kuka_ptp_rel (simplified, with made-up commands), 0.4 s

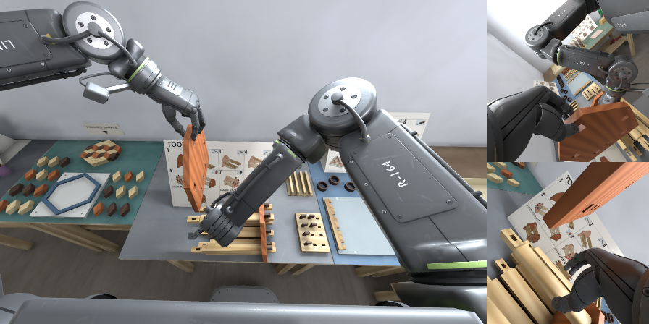R joints 98 -5 -125 120 49 -81 126, 351 52 206, 0 -13 -99, 99 16 -2, 48, tips 13 9 105, 20 70 106, 5 70 105, -9 34 55, -18 32 50. L joints 128 54 -114 112 -43 60 137, 424 129 474, 0 0 -100, -1 100 0, 9, tips 12 -27 105, 19 -48 106, 5 -48 106, -8 -34 49, -17 -32 45. Torso joints 922. Base. Camera 131 5 737, 63 1 -78, 2 -100 0

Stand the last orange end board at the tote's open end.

R: PTP_REL {A1 -0.10, A2 -0.09, A3 0.10, A4 -0.01, A5 0.18, A6 -0.23, A7 -0.33}
R: GRIP(48.1)
L: PTP_REL {A1 0.00, A2 0.15, A3 -0.01, A4 0.01, A5 0.01, A6 0.08, A7 -0.10}
L: GRIP(0.0)
